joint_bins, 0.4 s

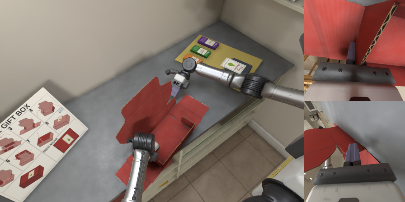R joints 56 4 -44 47 96 -83 7, 621 36 50, -26 82 -51, 15 -49 -86, 0. L joints 37 58 -47 115 67 -96 61, 427 326 23, -4 -1 -100, 26 -96 0, 3. Torso joints 461. Base. Camera 170 409 880, 49 -26 -83, -57 -82 -8

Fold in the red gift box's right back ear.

94 151 120 212 108 170 176 0 128 128 128 128 128 128 128 0 128 128 128 128
